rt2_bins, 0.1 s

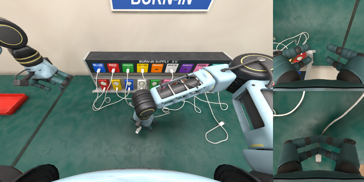R 306 -34 52, 9 -6 -99, -54 -84 0, 0, tips 19 -4 108, 19 5 109, -19 5 109, -19 -6 109. L 400 347 211, 0 0 -100, -1 100 0, 34, tips 19 25 110, 19 -25 109, -19 -25 109, -19 25 110. Base. Head 0 50. Camera 130 2 517, 64 0 -77, 0 -100 0

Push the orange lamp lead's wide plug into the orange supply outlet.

0 134 125 135 128 128 102 255 128 128 128 128 128 128 128 128 128 128 128 128 128 128 128 128 128 128 178 128 128 128 128 128 128 128 128 128 128 128 128 128 128 128 128 128
